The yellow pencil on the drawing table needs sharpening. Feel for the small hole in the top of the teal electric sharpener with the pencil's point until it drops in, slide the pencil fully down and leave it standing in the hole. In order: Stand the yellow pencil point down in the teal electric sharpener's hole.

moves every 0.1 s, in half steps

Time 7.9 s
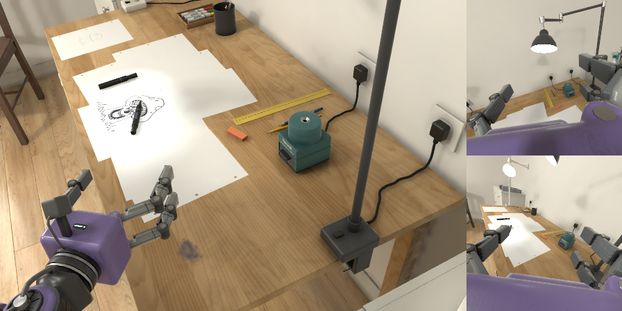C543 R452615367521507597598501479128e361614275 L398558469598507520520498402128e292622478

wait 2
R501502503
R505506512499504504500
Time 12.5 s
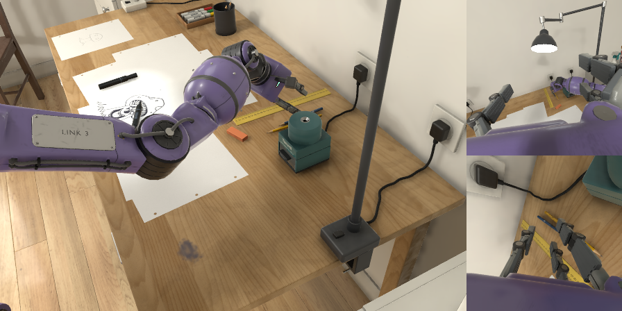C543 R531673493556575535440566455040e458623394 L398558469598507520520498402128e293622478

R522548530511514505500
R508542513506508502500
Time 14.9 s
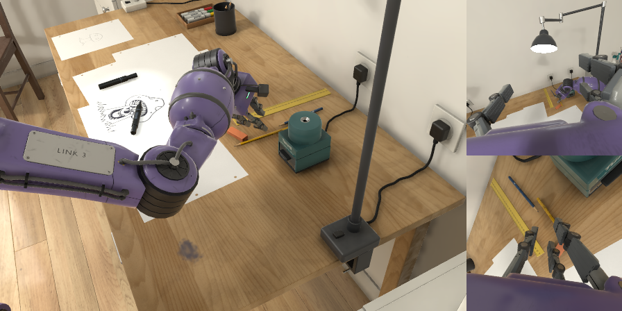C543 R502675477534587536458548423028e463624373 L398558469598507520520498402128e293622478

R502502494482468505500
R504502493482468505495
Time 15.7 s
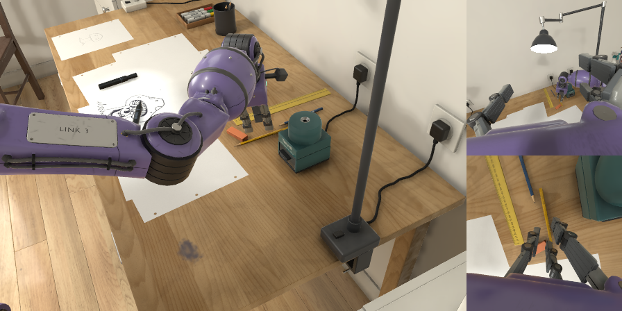C543 R504676474511597520500520402019e466615382 L398558469598507520520498402128e293622478

R502504492481468507500
R504504495482468505500
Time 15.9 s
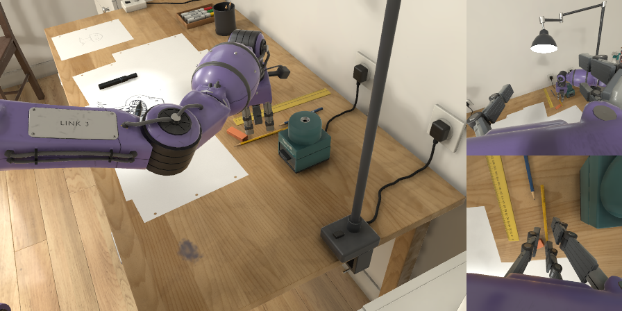C543 R504676473506599514512514402019e465613387 L398558469598507520520498402128e293622478

R507510498482468505500
R510518501482468505500
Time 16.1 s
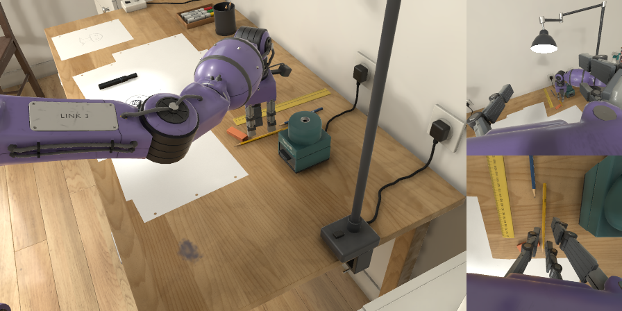C543 R505678473503600508524507403019e464612392 L398558469598507520520498402128e293622478

R512526508484472503500
R514528510487478502500
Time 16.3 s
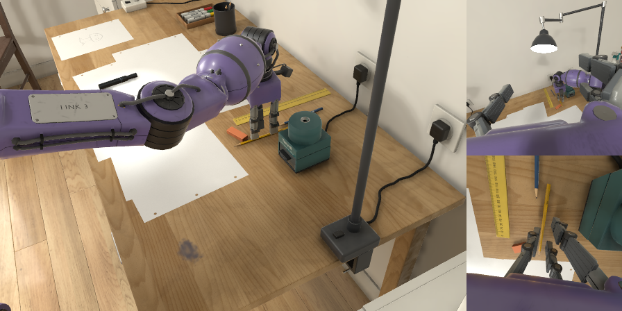C543 R506681474500600503533502406019e461611400 L398558469598507520520498402128e293622478

R508520507491486501500
R503510503
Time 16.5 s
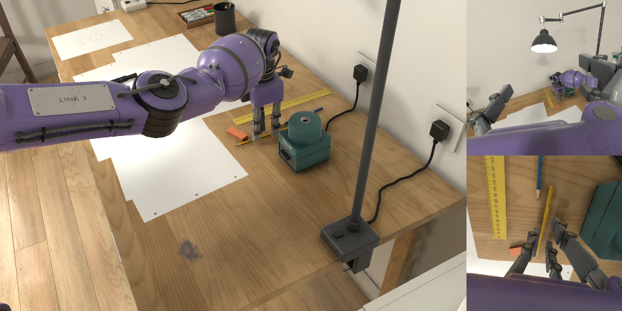C543 R507683475499600500537500407019e459609407 L398558469598507520520498402128e293622478

hold
hold
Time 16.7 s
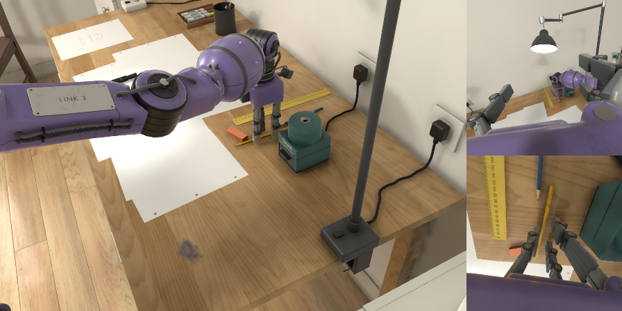C543 R507683475500600500537500407019e458609407 L398558469598507520520498402128e293622478

hold
R502500501500500500495
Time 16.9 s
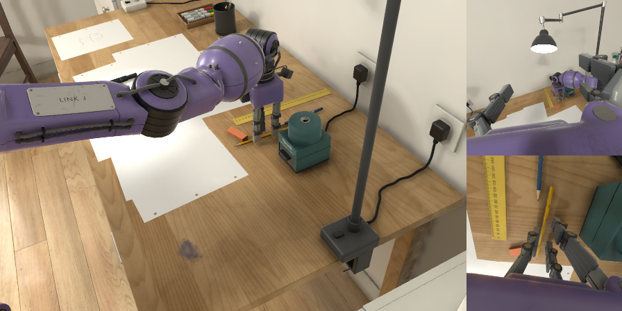C543 R507683475500600500537500407019e458609407 L398558469598507520520498402128e293622478

R503502505500498500500
R502504507
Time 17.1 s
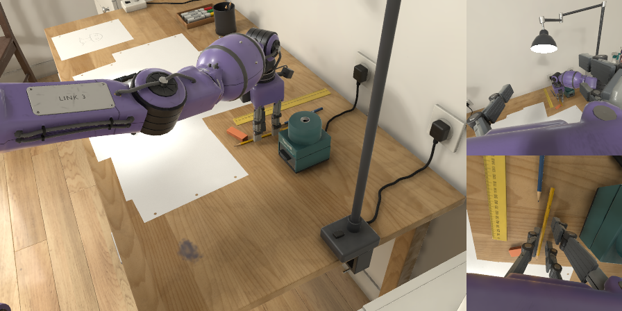C543 R508683475500600500538500408014e458609408 L398558469598507520520498402128e293622478

R502506507
R501510504
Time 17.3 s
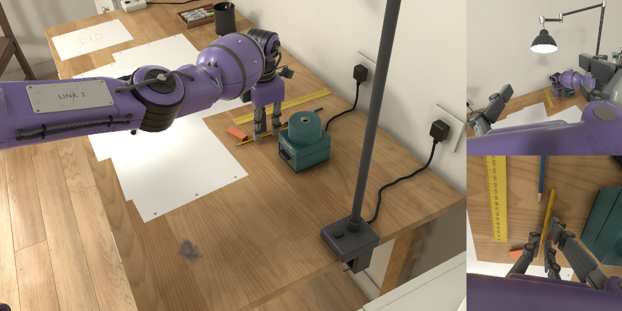C543 R508684476500600500538500407014e457609410 L398558469598507520520498402128e293622478

R500512500
R500510500
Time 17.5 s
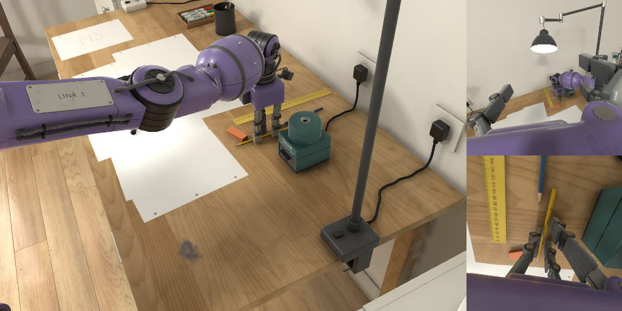C543 R508685476500600500538500408014e456609411 L398558469598507520520498402128e293622478

R502510501
R500510500
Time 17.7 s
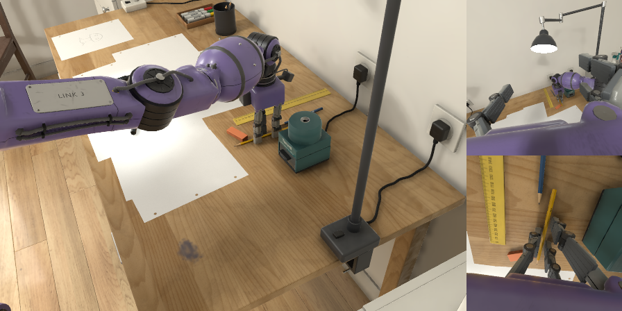C543 R508686476500600500538500408014e456609412 L398558469598507520520498402128e293622478

R500510500
R500512500
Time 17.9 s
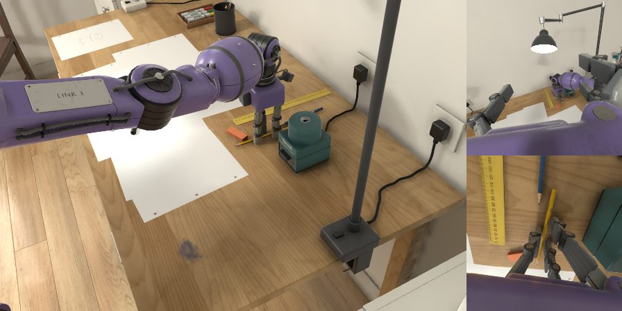C543 R508686476500600500538500408014e456609412 L397558468598507520520498402128e293622478

R500500500
hold
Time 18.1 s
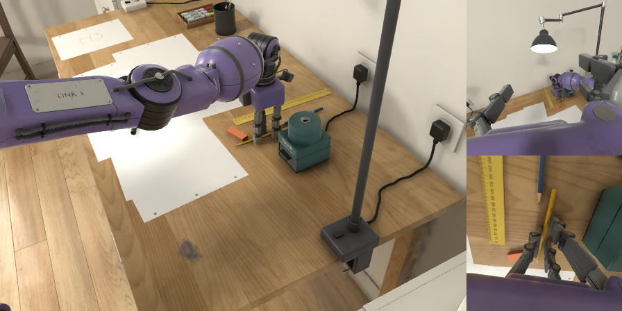C543 R508686476500600500538500408014e456609412 L398558469598507520520498402128e293622478

hold
hold
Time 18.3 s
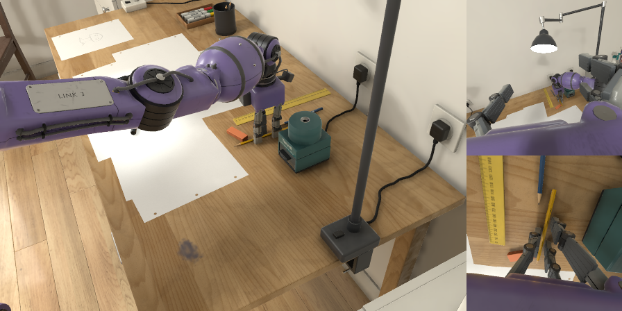C543 R508686476500600500538500408014e456609412 L398558469598507520520498402128e293622478

hold
hold
R500502500500498500486
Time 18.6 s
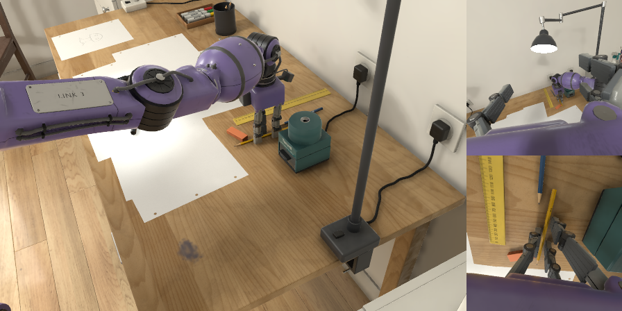C543 R508686476500600500538500408014e456609412 L398558469598507520520498402128e293622478

R500504500
R500504500500500500500
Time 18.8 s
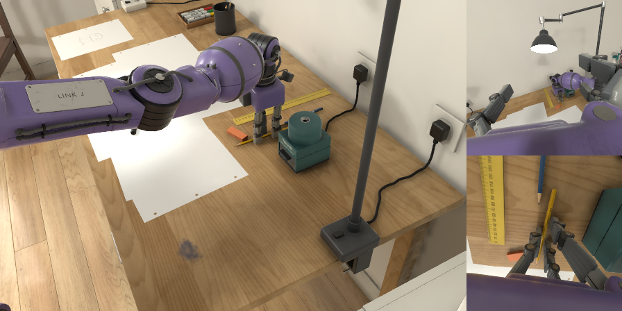C543 R508687476500600500539500408007e456609412 L398558469598507520520498402128e293622478

R499504502
hold
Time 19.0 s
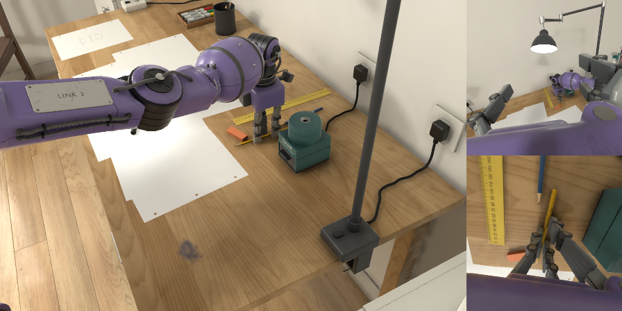C543 R508687476500600500538500408007e456609412 L398558469598507520520498402128e293622478

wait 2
R499500502
R499496502
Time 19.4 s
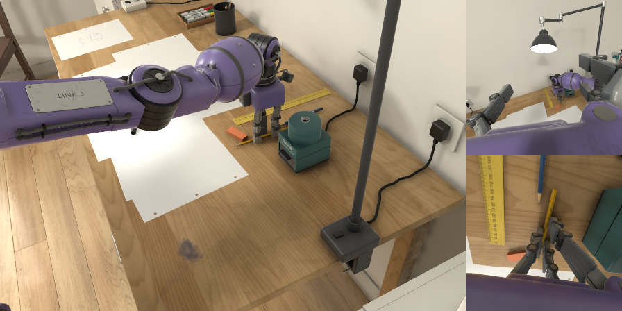C543 R508687476500600500538500408007e456609412 L398558469598507520520498402128e293622478

R501484498501500498500
R500468492502500494500
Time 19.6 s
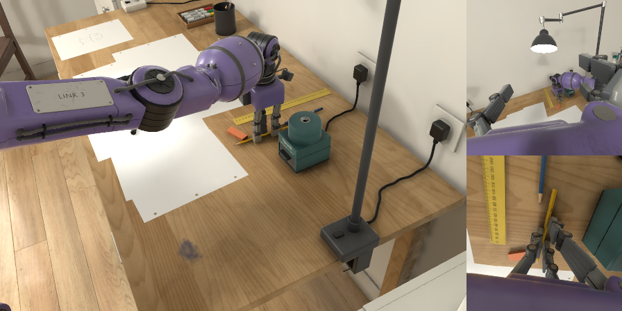C543 R508685476501600500538500408007e457609410 L398558469598507520520498402128e293622478

R503452482505500489500
R506442473510498482500
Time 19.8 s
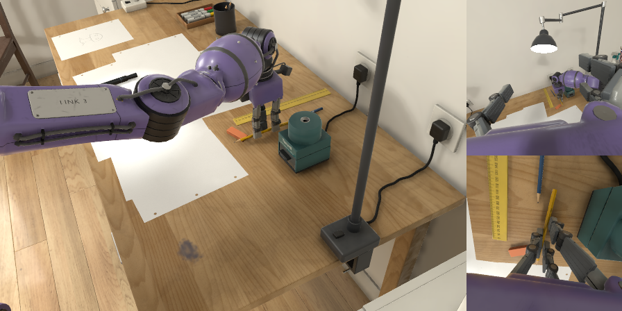C543 R508680474506600502538500408007e461610402 L398558469598507519520498402128e293622478

R507438463513498477500
R507436456515498471500
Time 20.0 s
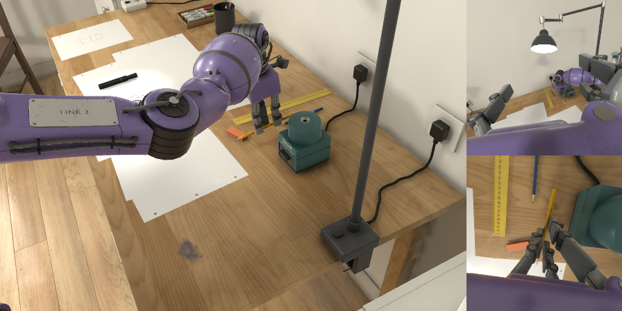C543 R509673471515599507539500408007e466609389 L398558469598507519520498402128e292622478

R509434452516498469500
R509434450516498467500
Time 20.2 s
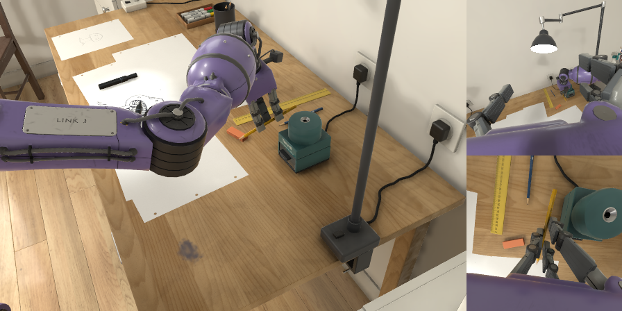C543 R510666465527595513540501408007e470605376 L398558469598507519520498402128e292622478

R510434453516498467500
R510434453516498467500
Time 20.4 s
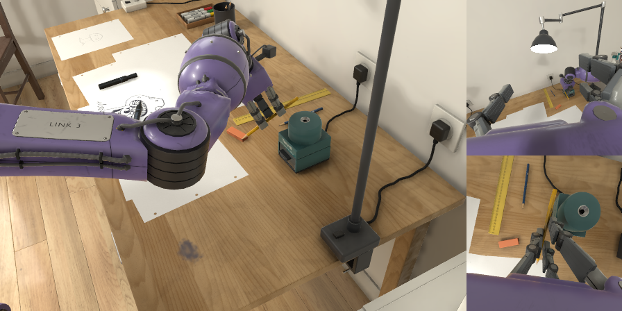C543 R511658460539590519541502409007e472600365 L398558469598507519520498402128e292622478

R510434453516498467500
R508436454516496467500
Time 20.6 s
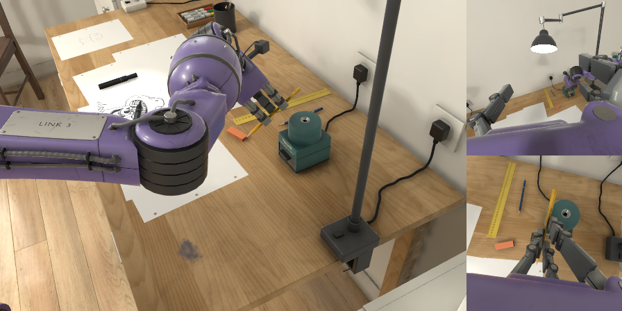C543 R512651455551583525542502409007e474591355 L398558469598507519520498402128e292622478

R509442459515498471500
R507448464512498474500
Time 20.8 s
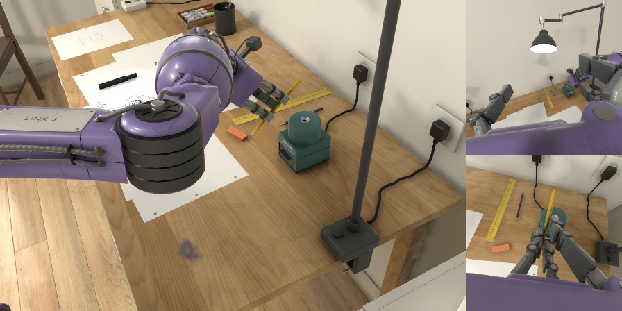C543 R512644450559574531543503410007e473582348 L398558469598507519520498402128e292622478

R508454469512498474500
R512458474513498471500e491476462
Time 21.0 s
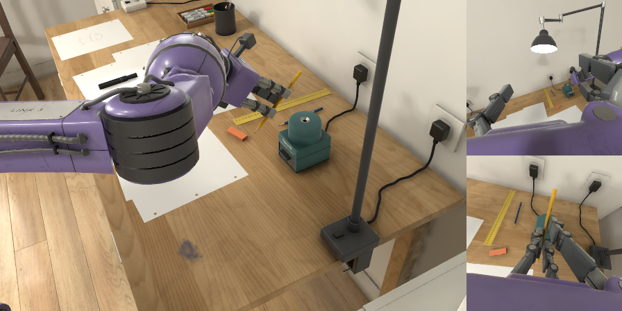C543 R513639447566567535545503411007e472574344 L398558469598507519520498402128e292622478

R519462481514498467500e493516462
R528474492517500465500
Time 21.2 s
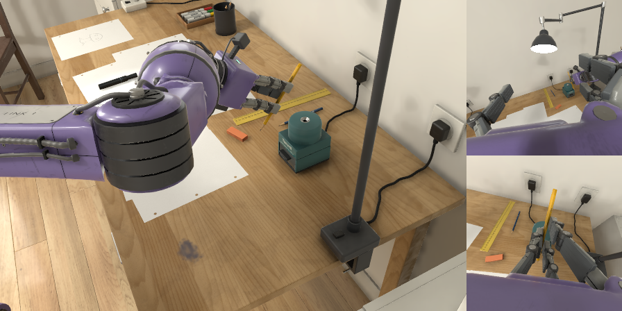C543 R515634445573556539546502411007e471575340 L398558469598507519520498402128e293622478

R532484504517500465500
R536490513517498465500
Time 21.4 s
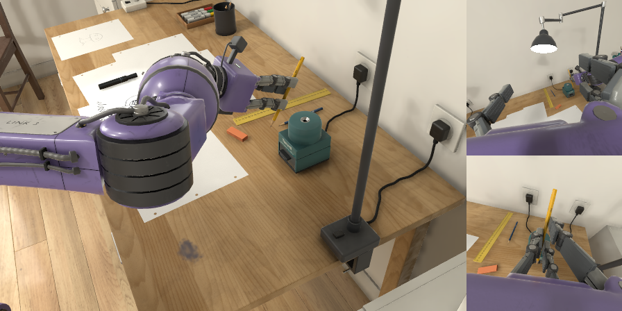C543 R518632445579543543547502412007e471579339 L398558469598507520520498402128e293622478

R535494517517498465500
R532496518517498465500
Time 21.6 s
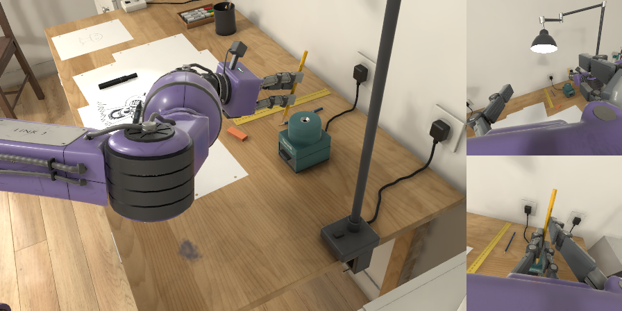C543 R522631447584530546548501412007e471586339 L398558469598507520520498402128e293622478

R531498516516498467500
R529500515515498471500
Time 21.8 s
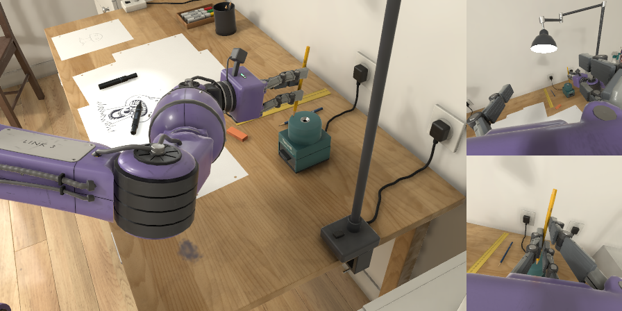C543 R525631449586516548548501412007e471594339 L398558469598507520520498402128e293622478

R523504513512498474500
R514510509508498481500
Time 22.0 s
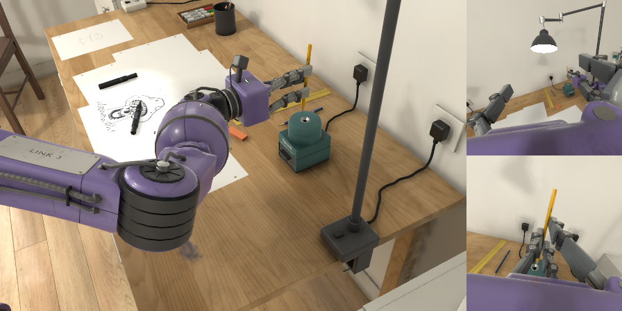C543 R528631451587505549549500413007e470601340 L398558469598507520520498402128e293622478

R507514504505500491500
R504514501
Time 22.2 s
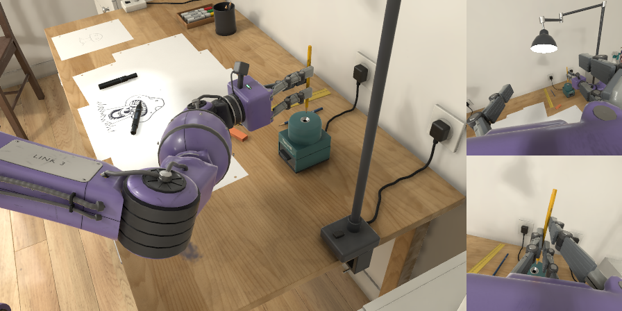C543 R529632451587500549549500413007e469605341 L398558469598507520520498402128e293622478

R502510501
R500506500
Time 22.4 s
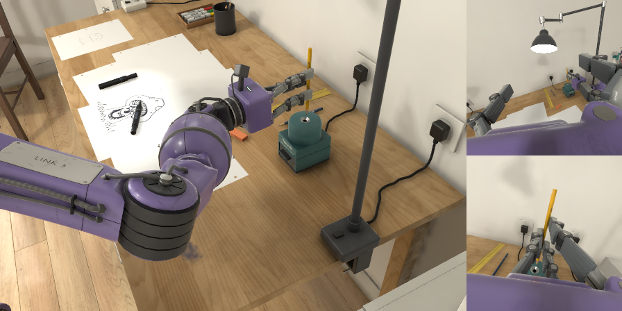C543 R529634451587500549549500413007e468606341 L398558469598507520520498402128e293622478

hold
R501502498
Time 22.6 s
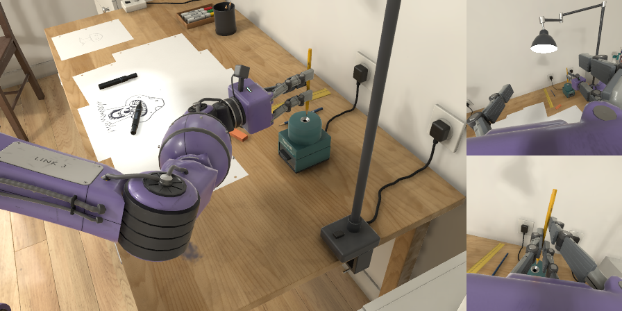C543 R529634451587500549549500413007e468607341 L398558469598507520520498402128e293622478

hold
hold
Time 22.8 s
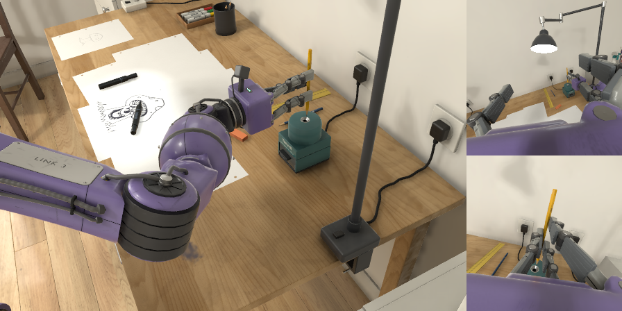C543 R529634451587500549549500413007e468607341 L398558469598507520520498402128e293622478

hold
R497502501
R497508501
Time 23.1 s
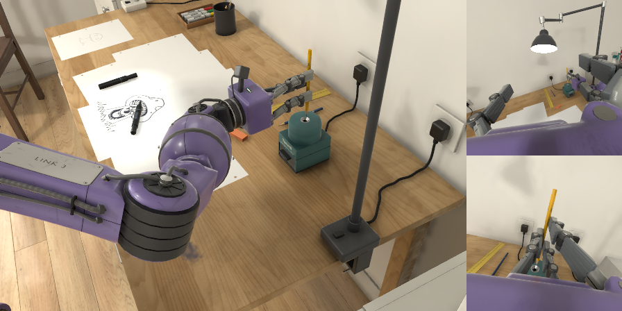C543 R529635451587501549549500413007e468607341 L398558469598507520520498402128e293622478

R496512499
R496510499
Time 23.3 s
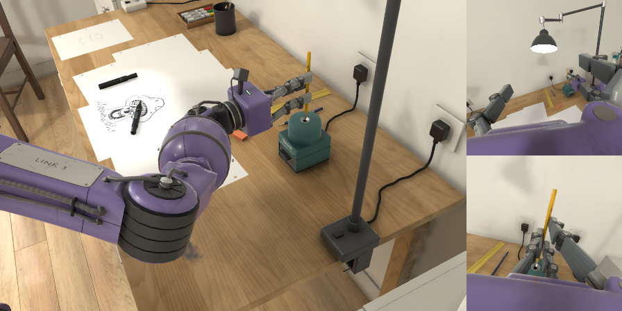C543 R528636451587501549549500413007e468608341 L398558469598507520520498402128e293622478

R498510499
R500510500
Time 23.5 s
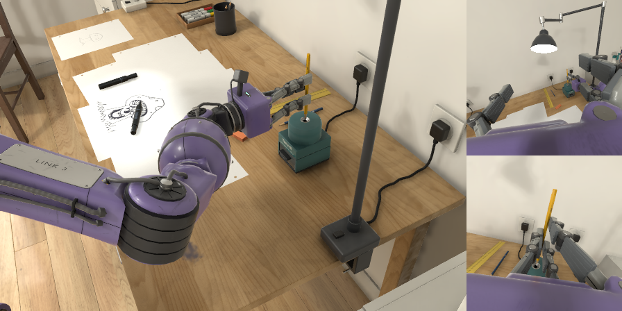C543 R528637451587500549549500413007e468609341 L398558469598507520520498402128e293622478

R500512500
R500512500
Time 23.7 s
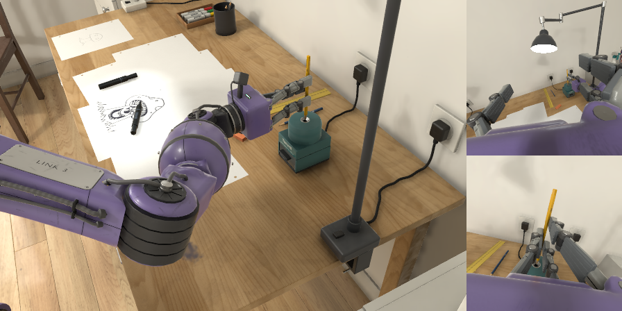C543 R528638451587500549549500413007e467610341 L398558469598507520520498402128e293622478

R500512500
R500510500
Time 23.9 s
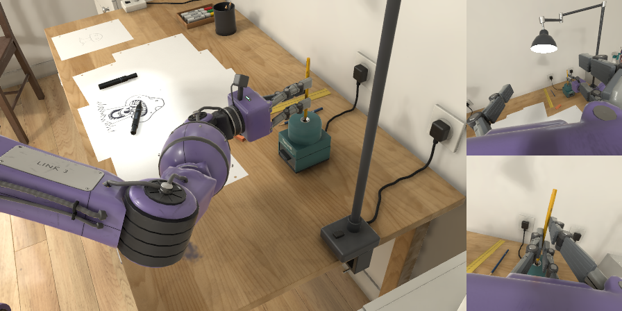C543 R528640451587500549549500413007e467611342 L398558469598507520520498402128e293622478

R500510500
R500510500
